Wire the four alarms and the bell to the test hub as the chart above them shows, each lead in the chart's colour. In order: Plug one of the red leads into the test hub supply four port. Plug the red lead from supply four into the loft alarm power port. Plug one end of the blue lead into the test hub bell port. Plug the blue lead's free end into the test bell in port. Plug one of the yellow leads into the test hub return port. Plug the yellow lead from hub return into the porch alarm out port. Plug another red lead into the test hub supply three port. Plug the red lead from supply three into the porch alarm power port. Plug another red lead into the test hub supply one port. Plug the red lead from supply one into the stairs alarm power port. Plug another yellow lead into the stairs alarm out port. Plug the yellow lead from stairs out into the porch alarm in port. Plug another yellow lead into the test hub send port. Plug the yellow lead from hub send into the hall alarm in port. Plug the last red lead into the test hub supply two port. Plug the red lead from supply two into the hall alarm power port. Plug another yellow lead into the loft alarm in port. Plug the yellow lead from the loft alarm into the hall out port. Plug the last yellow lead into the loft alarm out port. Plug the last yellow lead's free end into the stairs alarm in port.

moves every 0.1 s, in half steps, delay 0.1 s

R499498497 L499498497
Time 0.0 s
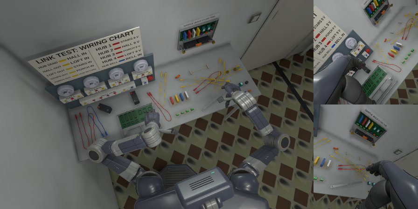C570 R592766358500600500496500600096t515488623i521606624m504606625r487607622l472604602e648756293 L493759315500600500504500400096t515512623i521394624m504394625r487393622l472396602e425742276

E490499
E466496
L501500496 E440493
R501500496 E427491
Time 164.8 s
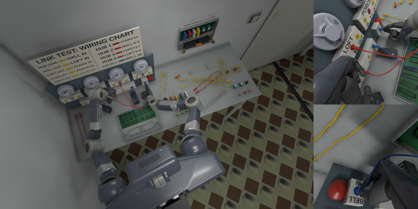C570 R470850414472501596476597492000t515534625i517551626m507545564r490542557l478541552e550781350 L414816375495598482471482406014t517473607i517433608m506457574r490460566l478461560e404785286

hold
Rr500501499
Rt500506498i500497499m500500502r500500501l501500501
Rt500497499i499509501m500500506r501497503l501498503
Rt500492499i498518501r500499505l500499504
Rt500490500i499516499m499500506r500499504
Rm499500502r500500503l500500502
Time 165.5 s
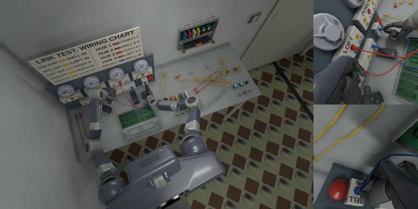C570 R470850414472501596476597492005t515532624i516559626m507545569r490540560l478539554e550781350 L415816375495598482471482406014t517473607i517433608m506457574r490460566l478461560e405785286

Rt500497500i500503499m500500502r500500502l501500502
Rm500500502r500500502
R500500496r500500502l500500502 L503498495
R501498489r500500502l500500502 L508498484
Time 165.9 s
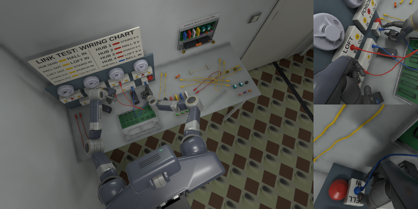C570 R470850414472501596476597492016t515525624i515569625m506544573r490540564l479540557e550781350 L415816375495598483471482406014t517473607i517433608m506457574r490460566l478461560e405785286

R504496480m500499501r500500502 L514500469
R505492464 L526500446502500501500
R507484454 L539498426
R508468447 L543498419
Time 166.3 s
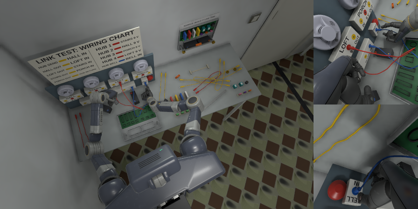C570 R471849409472501596475597492016t515525624i515569625m506543574r490540566l478540559e553781350 L419817366495598484471483406014t517473607i517433608m506457574r490460566l478461560e402793279

R508452447 L542500421501500498500e493540458
R508440447 L532500440
R509430448502498501500 L519500460498500499500
R517428448502488501500 L510500481
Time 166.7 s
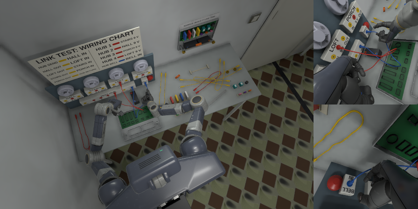C570 R472838397471501596475597492016t515525624i515569625m506543574r490540566l478540559e559775350 L427816352495599485471484406014t517473607i517433608m506457574r490460566l478461560e401800271

R526428443500480500500
R535428439500470500500e569424485
R541430436502462501500e580410473
R544434435502460501500e584414457
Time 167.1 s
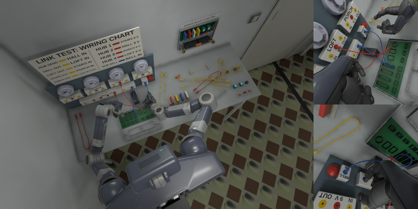C570 R478823385454501589477596487016t515525624i515569625m506543574r490540566l478540559e575758346 L428817351495599484471483406014t517473607i517433608m506457574r490460566l478461560e401800271

R539438439500462500500
R528452456500470500500 L499498497
R517472473500480500500
R506486485
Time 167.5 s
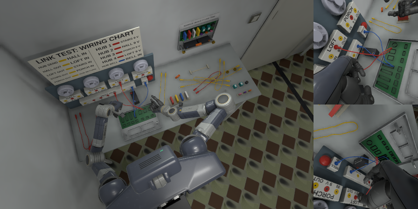C570 R485811373434501575481596482016t515525624i515569625m506543574r490540566l478540559e587743337 L428816350495599484471483406014t517473607i517433608m506457574r490460566l478461560e401800271

hold
hold
hold
hold
